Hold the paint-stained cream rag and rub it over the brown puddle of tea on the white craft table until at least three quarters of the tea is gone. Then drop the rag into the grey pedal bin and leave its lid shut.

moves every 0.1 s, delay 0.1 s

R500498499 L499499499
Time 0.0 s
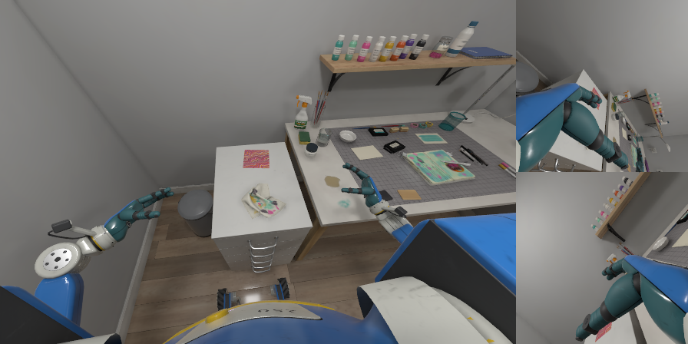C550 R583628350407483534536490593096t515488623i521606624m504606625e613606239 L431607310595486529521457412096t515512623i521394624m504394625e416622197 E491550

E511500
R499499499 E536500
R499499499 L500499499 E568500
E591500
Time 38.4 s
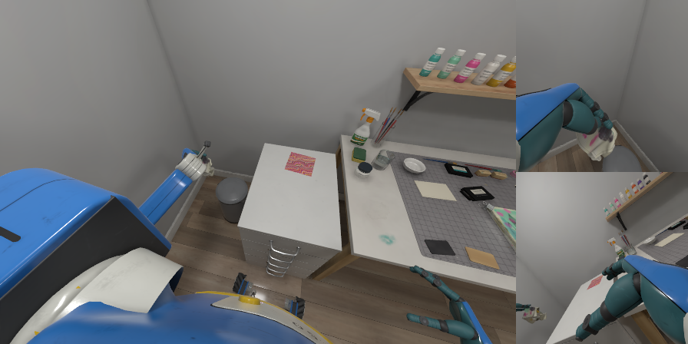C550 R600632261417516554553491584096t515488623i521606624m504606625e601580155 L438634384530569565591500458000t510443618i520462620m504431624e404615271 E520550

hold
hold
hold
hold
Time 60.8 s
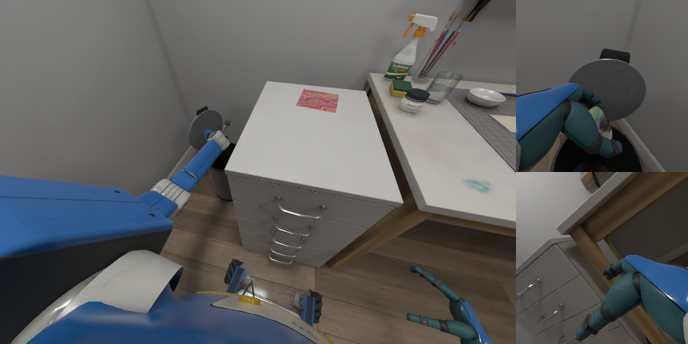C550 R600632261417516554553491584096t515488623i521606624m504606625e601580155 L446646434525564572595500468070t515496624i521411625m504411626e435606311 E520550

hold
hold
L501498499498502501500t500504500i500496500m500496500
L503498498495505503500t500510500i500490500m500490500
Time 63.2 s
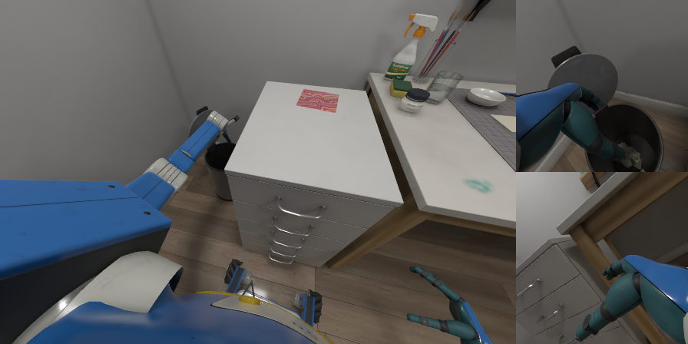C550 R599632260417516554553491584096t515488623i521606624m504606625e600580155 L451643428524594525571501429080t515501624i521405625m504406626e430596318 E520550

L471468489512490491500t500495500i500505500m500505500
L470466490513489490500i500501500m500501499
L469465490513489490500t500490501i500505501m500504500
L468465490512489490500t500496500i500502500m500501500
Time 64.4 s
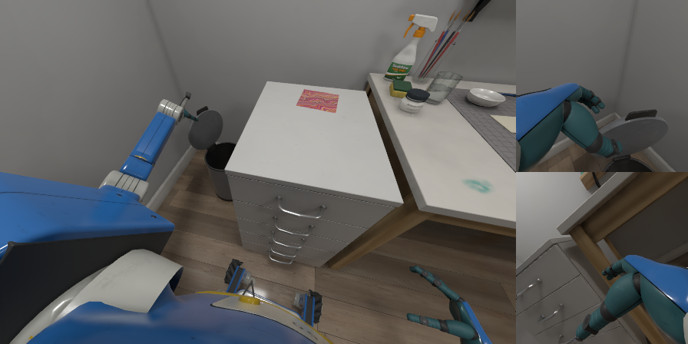C550 R600632261417517554553491584096t515488623i521606624m504606625e601580155 L412617436533572561588500452070t515496624i521411625m504411625e411593311 E520550

L502521517
L510526515
L511525513
L515521505501499500500
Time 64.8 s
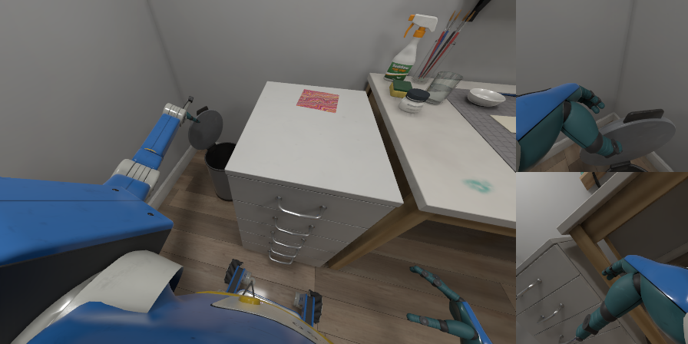C550 R600632261417517554553491584096t515488623i521606624m504606625e601580155 L414626442533572560588500452070t515496624i521411625m504411625e417591316 E520550

L520517496
L524511486501499501500
L526506478
L527505474501499501500
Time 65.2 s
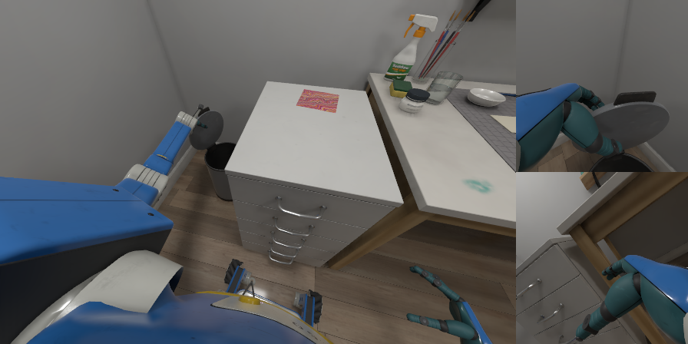C550 R600632260417517554553491584096t515488623i521606624m504606625e601580155 L422633439532572562588501453070t515496624i521411625m504410625e422596316 E520550

L525507474501499502500
L516516475503499503500e497521478
L505525475504498505500e496520476
L496532477505497506500
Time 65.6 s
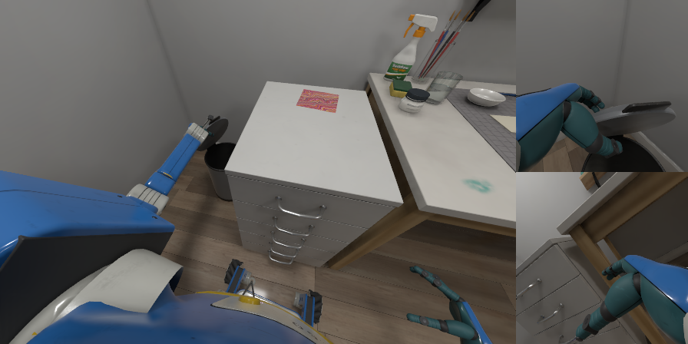C550 R600632261417516554553491584096t515488623i521606624m504606625e601580155 L430640428527571565589507455070t515496624i521411625m504410625e421608304 E520550

L491535479505496506500
L491536482506496506500
L494537484506496506500
L497538486506496506500
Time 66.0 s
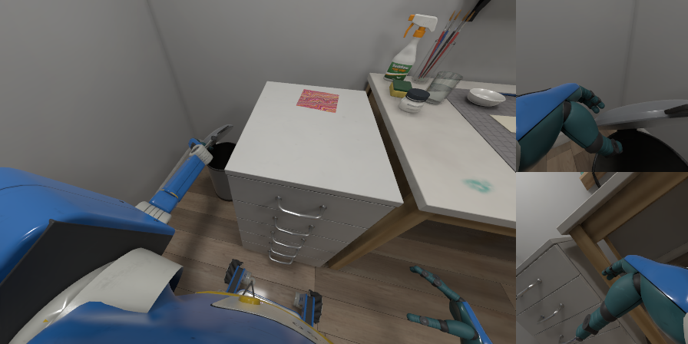C550 R600632261417516554553491584096t515488623i521606624m504606625e601580155 L427656420516567572590519461070t515496624i521411625m504410625e424615295 E520550

L499538487506496506500e516508496
L500534489505497505500
L499528492504498504500
L498525493503498503500
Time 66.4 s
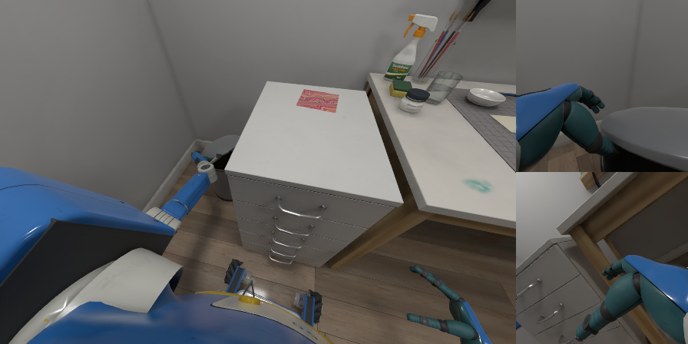C550 R600632261417516554553491584096t515488623i521606624m504606625e601580155 L426670416508563577590528467071t515496624i521411625m504411625e430618295 E520550

L496523492502498502500
L492512486502499501500
L489500479
L487491477t501499500
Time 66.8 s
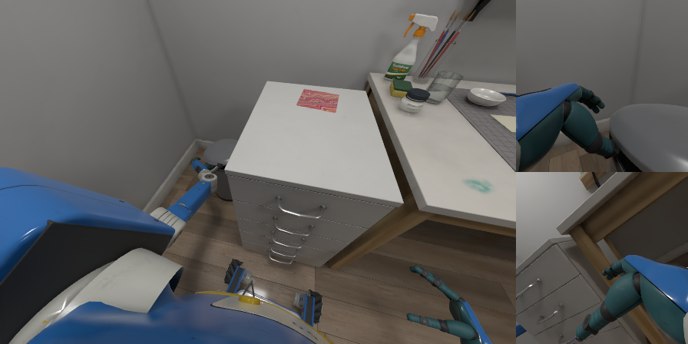C550 R600632260417516554553491584096t515488623i521606624m504606625e601580155 L423677410506561579590531469071t514496624i521411625m504411625e430619291 E520550

L488484480
L489472488
L492462495
L494462499500500500500
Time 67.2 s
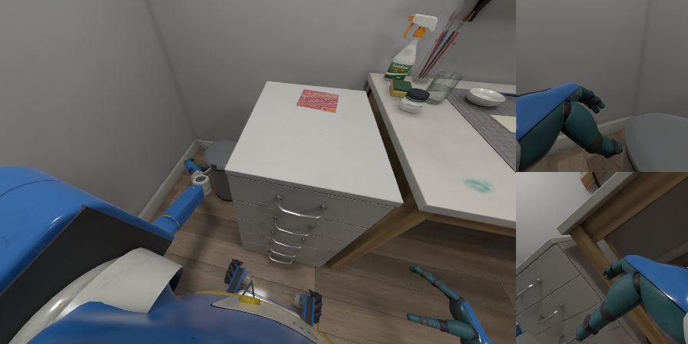C550 R600632261417516554553491584096t515488623i521606624m504606625e601580155 L419666404506561579590531469070t515495624i521411625m504411625e422621281 E520550

L496471500
L497482500
hold
hold
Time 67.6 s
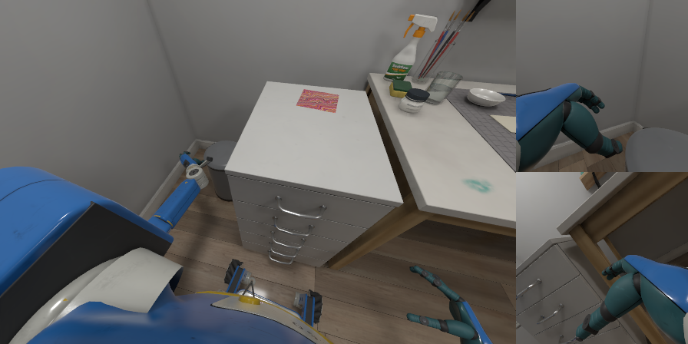C550 R600632261417516554553491584096t515488623i521606624m504606625e601580155 L418658404506561579590531469070t515495624i521411625m504411625e419621280 E520550

hold
hold
hold
L500499500
